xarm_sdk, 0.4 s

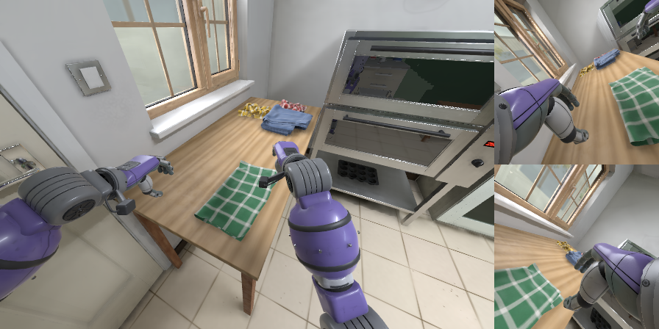R 588 -98 971, 49 0 -87, 87 1 49, 63, tips 15 8 124, 21 85 126, 4 86 125, -13 86 122. L 505 241 973, 37 -7 -93, -91 17 -38, 52, tips 15 -14 124, 21 -80 125, 4 -80 125, -13 -81 122. Base. Head 0 40. Camera 174 0 1316, 77 0 -64, 0 -100 0
right.set_servo_cartesian([588.3, -98.4, 971.1, 150.9, 0.3, 90.8])
right.set_gripper_position(554)
right.move_thumb(14.6, 8.1, 124.4)
right.move_index(21.4, 85.5, 125.8)
right.move_middle(4.3, 85.8, 125.1)
right.move_ring(-12.9, 86.3, 121.8)
left.set_servo_cartesian([505.4, 240.7, 972.7, -157.7, -0.1, -100.7])
left.set_gripper_position(457)
left.move_thumb(15.1, -13.6, 124.2)
left.move_index(21.0, -80.1, 125.4)
left.move_middle(3.7, -80.3, 125.3)
left.move_ring(-12.9, -80.9, 121.6)
base.move(0.0, 0.0, 0.0)
head.move(0.1, 39.9)

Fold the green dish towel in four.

right.set_servo_cartesian([587.4, -92.2, 959.6, 154.4, -1.7, 88.2])
right.set_gripper_position(543)
right.move_thumb(14.6, 9.1, 124.4)
right.move_index(21.4, 84.5, 125.8)
right.move_middle(4.3, 84.8, 125.1)
right.move_ring(-12.9, 85.3, 121.8)
left.set_servo_cartesian([522.6, 221.4, 960.4, -160.7, -0.8, -104.2])
left.set_gripper_position(473)
left.move_thumb(15.3, -13.3, 124.2)
left.move_index(21.0, -80.2, 125.4)
left.move_middle(3.7, -81.3, 125.3)
left.move_ring(-12.9, -81.1, 121.6)
base.move(-0.1, -0.1, 0.0)
